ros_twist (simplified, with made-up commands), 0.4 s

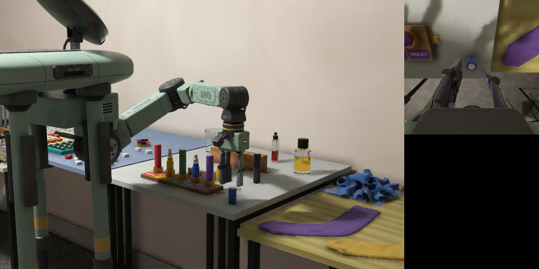R 422 -375 79, 0 0 -100, -9 -100 0, 42. Base. Camera -848 -1199 512, 79 58 -19, 60 -80 0

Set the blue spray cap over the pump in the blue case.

twist: {linear: {x: 0.000, y: 0.000, z: -0.080}, angular: {x: 0.00, y: 0.00, z: 0.00}}
gripper: {position: 0.042}
cmd_vel: {linear: {x: 0.000, y: 0.000}, angular: {z: 0.000}}
